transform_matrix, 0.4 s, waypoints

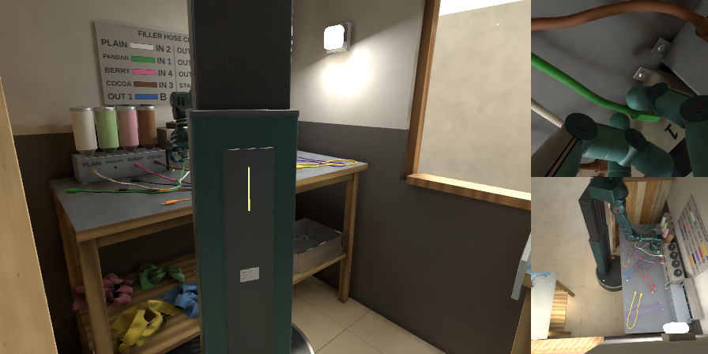R 469 113 48, 40 15 -90, 84 32 43, 25, tips 0 29 107, 14 8 151, -15 8 152. Base. Camera -789 169 298, 92 -31 -25, -32 -95 1
matrix: -0.357 0.845 0.398 0.469 0.934 0.322 0.154 0.113 0.002 0.427 -0.904 0.048; gripper: 0.025; thumb: 0.000 0.029 0.107; index: 0.014 0.008 0.151; middle: -0.015 0.008 0.152
base: 0.000 0.000 0.000

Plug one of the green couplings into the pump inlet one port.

matrix: -0.357 0.845 0.398 0.470 0.934 0.322 0.154 0.113 0.002 0.427 -0.904 0.048; gripper: 0.014; index: -0.008 -0.005 0.142; middle: 0.008 -0.005 0.142
